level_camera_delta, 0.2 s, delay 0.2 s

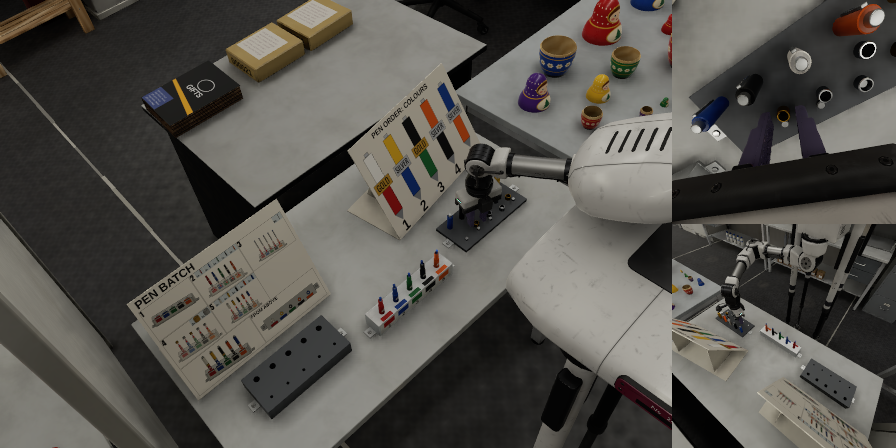R 213 1326 1076, 1 100 0, 92 -1 39, 27. Base. Camera 1362, -10 77 63, 99 13 0

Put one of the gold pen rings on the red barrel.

R500511500500500500500
